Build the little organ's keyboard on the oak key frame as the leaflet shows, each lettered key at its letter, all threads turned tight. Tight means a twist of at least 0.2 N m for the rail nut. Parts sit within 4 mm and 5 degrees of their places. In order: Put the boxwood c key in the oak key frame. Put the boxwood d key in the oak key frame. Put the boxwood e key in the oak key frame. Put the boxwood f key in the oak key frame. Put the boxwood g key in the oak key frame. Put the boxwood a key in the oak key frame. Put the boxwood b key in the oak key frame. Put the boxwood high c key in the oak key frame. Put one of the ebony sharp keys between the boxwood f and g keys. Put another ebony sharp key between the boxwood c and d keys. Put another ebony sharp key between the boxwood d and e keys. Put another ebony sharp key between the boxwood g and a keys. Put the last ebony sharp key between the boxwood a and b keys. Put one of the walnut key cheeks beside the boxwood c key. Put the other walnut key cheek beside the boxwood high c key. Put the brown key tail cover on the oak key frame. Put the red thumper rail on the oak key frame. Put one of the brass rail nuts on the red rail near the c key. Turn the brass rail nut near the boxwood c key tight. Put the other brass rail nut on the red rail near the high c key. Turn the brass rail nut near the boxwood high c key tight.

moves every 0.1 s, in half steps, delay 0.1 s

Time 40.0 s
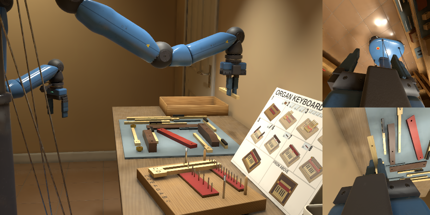C512 R576561606500600500401500484011e503521578 L380601666500600500582500443094e336563602

R498462499e500462500 L500462500e500460500
R498460499e498462499 L498462499e498460499
R500458500e500460500 L500460500e500460500
R500458500e500460500 L500458500e500460500
R500460500e500460500 L500460500e500460500
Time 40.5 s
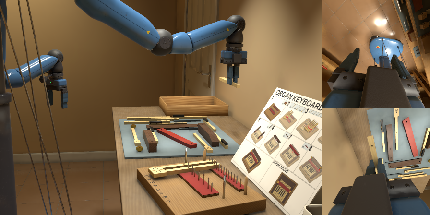C512 R576550606500600500401500484011e503510578 L380590666500600500582500443094e336552602

R500462500e500462500 L498462499e500460500
R500462500e500462500 L498462499e498460499
R498468499e498464499 L500468500e498460499
R498480499e498472499 L500480500e498466499
R500492500
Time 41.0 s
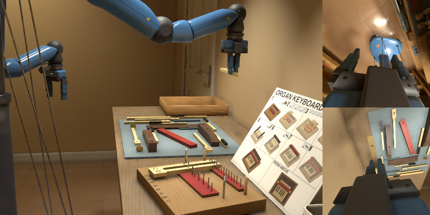C512 R576540606500600500401500484011e503499578 L380580666500600500582500443094e336541602

hold
hold
hold
hold
R494504481500494500500
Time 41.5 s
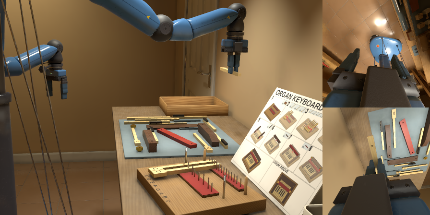C512 R576540606500600500401500484011e502497578 L380580666500600500582500443094e335539602

R490512459500488500500
R483524433500478500500
R476532411500468500500
R472538396502458501500
R470540392499452502500
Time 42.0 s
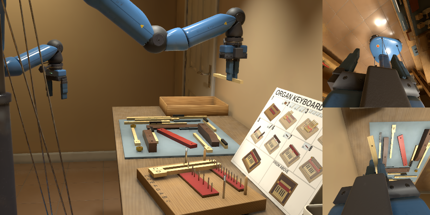C512 R571547586501600500409501459011e496510566 L380580666500600500582500443094e336539602

R468540391499448502500
R467540390499446502500
R464540390500444500500
R464538390500442500500
R462538389497442501500
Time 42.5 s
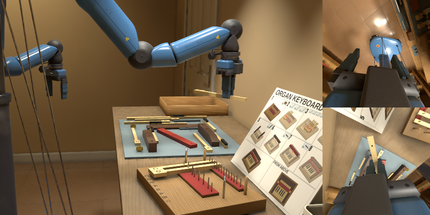C512 R561559555500600501442501419011e484522552 L380580666500600500582500443094e336539602

R461538391497442501500
R460538392500442500500
R460538392500444500500
R457538393497446501500
R454538393497448501500
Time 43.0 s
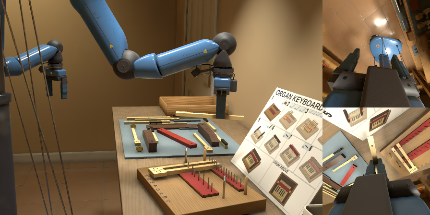C512 R551569527500600501487501401011e476528542 L380580666500600500582500443094e336539602

R453538395500452500500
R452538397500454500500
R453544402497460501500
R458548413497466501500
R470546441500480500500
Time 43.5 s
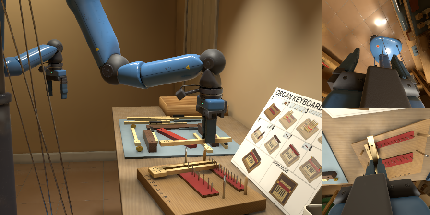C512 R539580499500600500530500405011e467530533 L380580666500600500582500443094e335539602

R482544466500492500500
R493536485
R498524496
R500514500
R500508500
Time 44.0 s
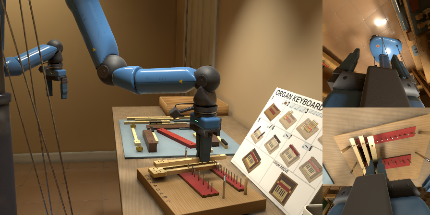C512 R535590492500600500536500407011e465531530 L380580666500600500582500443094e335539602

R500504500
hold
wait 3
R502500501
R503504502500498500500
R503506502
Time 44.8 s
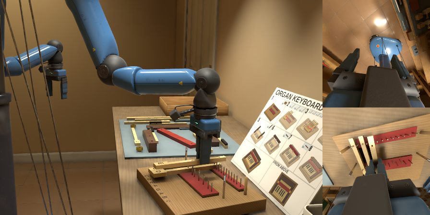C512 R535591492500600500536500407011e465531530 L380580666500600500582500443094e335539602

R502506501
R500506500
R500506500
R500508500
R500510500
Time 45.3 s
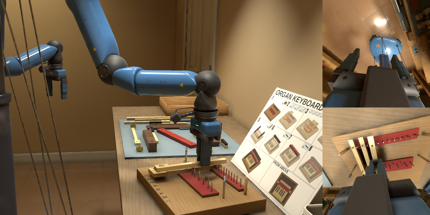C512 R536593492500600500537500407011e466531530 L380580666500600500582500443094e335539602

R500510500
R500508500
R500508500
R500510500
R500510500
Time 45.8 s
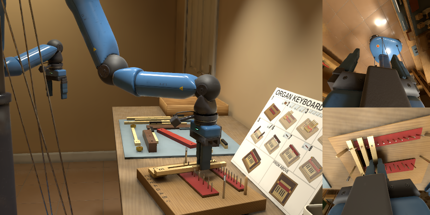C512 R536596492500600500537500407011e466530530 L380580666500600500582500443094e335539602

R500508500
R500508500
R500510500
R500508500
hold
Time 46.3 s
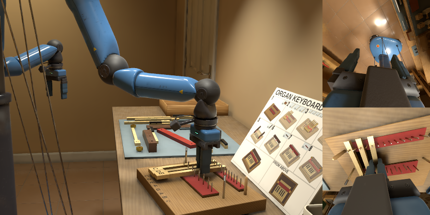C512 R536599492500600500537500407011e466530530 L380580666500600500582500443094e335539602

hold
R500500500500500500510
R500500500500500500507
hold
hold
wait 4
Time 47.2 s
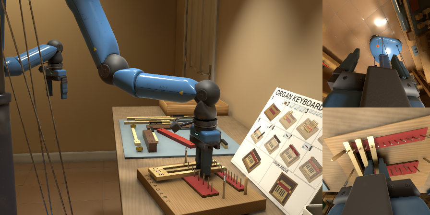C512 R536600492500600500537500407018e466530530 L380580666500600500582500443094e335539602

R500478500
R499456502500500500506
R494442515
R488436535499498502500
R476448571499488502500
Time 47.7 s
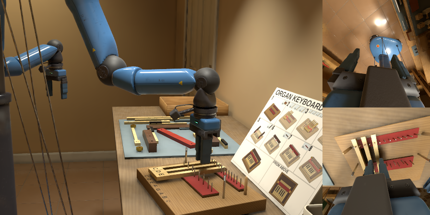C512 R535589494500600500537500407018e465531531 L380580666500600500582500443094e335539602

R466466603500476500500
R460482618500462500500
R458492624502452501500
R457500626502446501500
R458502624502440501500
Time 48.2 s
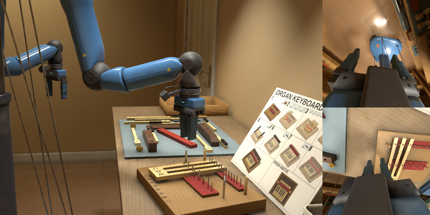C512 R525582524501600499565499424024e451537544 L380580666500600500582500443094e335539602

R458502624502436501500
R458502624502432501500
R458502624502430501500
R459502627502428501500
R459502627502426501500
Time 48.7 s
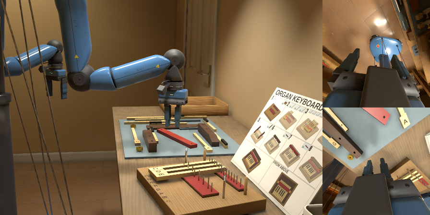C512 R514582558500600499597499477024e436540550 L380580666500600500582500443094e335539602

R458502624502424501500
R458502624502424501500
R457502626502424501500
R459502627502424501500
R460502625502424501500
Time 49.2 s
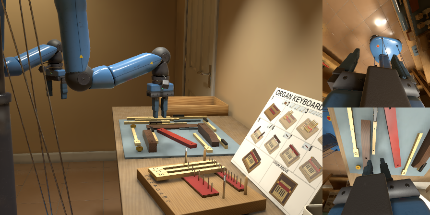C512 R502583592500600499588500547024e434540552 L380580666500600500582500443094e335539602

R460500625502426501500
R457500626502428501500
R457500626502430501500
R457500626502432501500
R459502627502436501500
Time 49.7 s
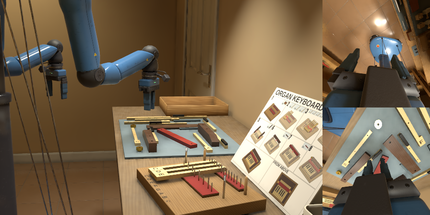C512 R491583627500600499538501592024e442538563 L380580666500600500582500443094e335539602

R460504625502442501500
R461516616502448501500
R466530603503456499500
R475544568503468499500
R487550533502480501500
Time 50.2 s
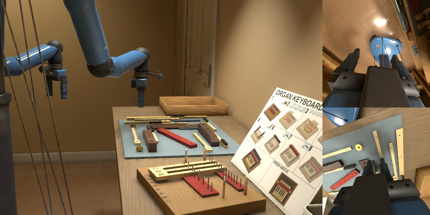C512 R480589658500600499489501599024e447531586 L380580666500600500582500443094e335539602

R495540511
R499524502
hold
R500502500
hold
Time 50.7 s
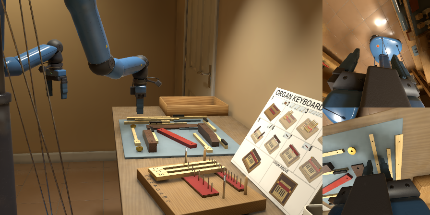C512 R479595659500600500485500599024e447530587 L380580666500600500582500443094e335539602

hold
R501514498
R499528497
R499540497
R500546500
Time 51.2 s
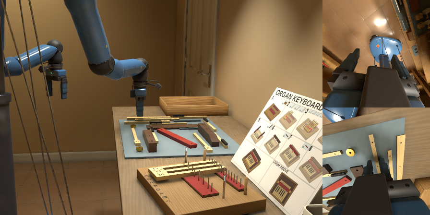C512 R479600659500600500485500599024e447530587 L380580666500600500582500443094e335539602

R500536500
R500522500
hold
hold
R501500498500498500476
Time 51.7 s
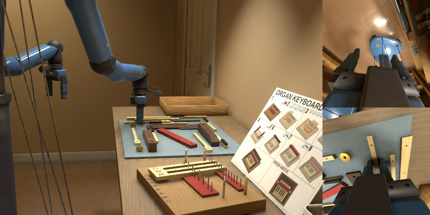C512 R480607659500600500485500599024e448529588 L380580666500600500582500443094e335539602

hold
hold
hold
hold
hold
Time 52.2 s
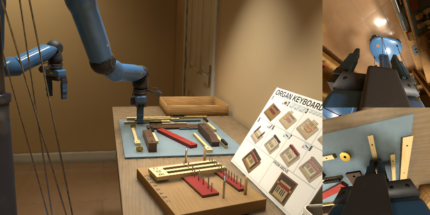C512 R480607659500600500484500599011e448529588 L380580666500600500582500443094e335539602

R498498499
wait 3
R500480500
R500458500501502498500
R503434492500504500500
R506414480500510500500
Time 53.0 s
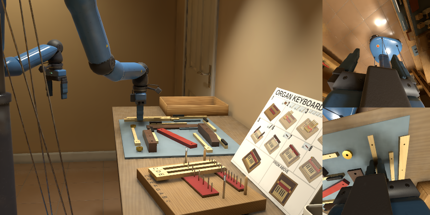C512 R480602659500600500485500599011e447530587 L380580666500600500582500443094e335539602

R516414453500522500500
R524428422497534501500
R532452401497544501500
R538474388499550502500
R540490382499554502500
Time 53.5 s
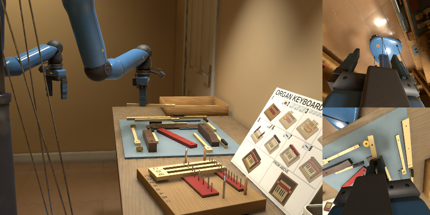C512 R485582644501600500510499600011e445535575 L380580666500600500582500443094e336539602

R538498381498556499500
R538500381498558499500
R540500382497562501500
R540500382497564501500
R538502381498566499500
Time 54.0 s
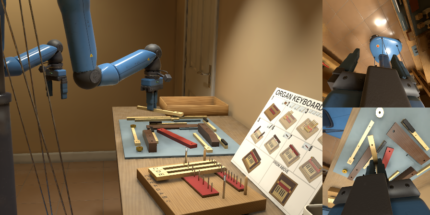C512 R496581611500600501560500580011e439539557 L380580666500600500582500443094e336539602

R538502381498568499500
R540500382498568499500
R540500382498568499500
R538502381497570501500
R538500381497570501500
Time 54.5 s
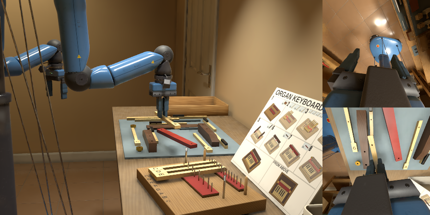C512 R508581575500600501598500521011e434540551 L380580666500600500582500443094e335539602

R541500380498568499500
R541502380498568499500
R541500380497566501500
R538500381497564501500
R538500381498562499500
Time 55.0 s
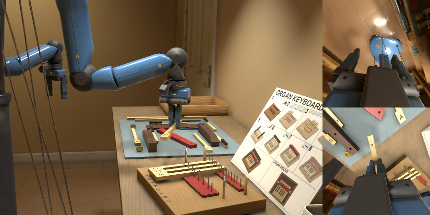C512 R519581543500600500591500458011e442539548 L380580666500600500582500443094e335539602

R541500380500560500500
R541500380500556500500
R539500379497552501500
R538500381497550501500
R538504385498544499500
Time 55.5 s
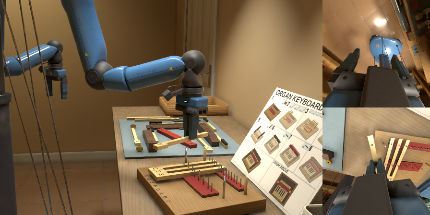C512 R529581514500600501561501420011e455536541 L380580666500600500582500443094e335539602

R535512396498536499500
R524524422498522499500
R515532450
R507530476498502499500
R503522492
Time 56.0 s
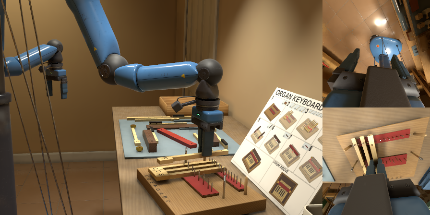C512 R537587489500600500537500407011e467529529 L380580666500600500582500443094e335539602

R500516500
R500510500
R500504500
hold
hold
